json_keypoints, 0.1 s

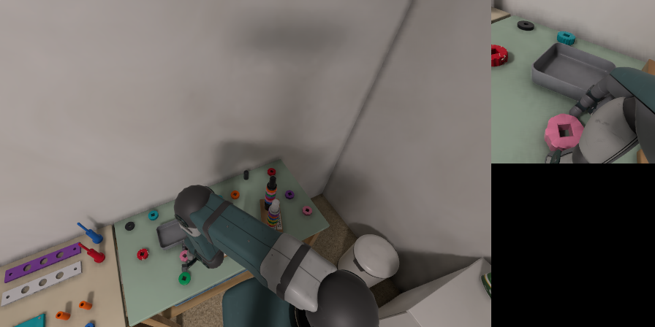R 376 374 16, -12 42 -90, 96 27 0, 33, tips 15 13 124, 14 79 126, 6 44 64. Base. Camera 15 164 1047, 62 -8 -78, -12 -99 0
{"arm": {"points": [390.9, 323.2, 124.2, 350.8, 366.5, 16.4, 402.1, 380.8, 16.3], "thumb": [14.9, 13.2, 124.5], "index": [14.4, 78.7, 125.8], "middle": [6.4, 44.2, 64.2]}, "base": [0.0, 0.0, 0.000]}

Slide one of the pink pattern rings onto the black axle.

{"arm": {"points": [390.9, 323.3, 124.3, 350.2, 366.4, 16.5, 402.7, 381.1, 16.3], "thumb": [14.9, 13.0, 124.4], "index": [14.4, 81.2, 125.8], "middle": [6.4, 44.2, 70.2]}, "base": [-0.1, 0.0, 0.000]}
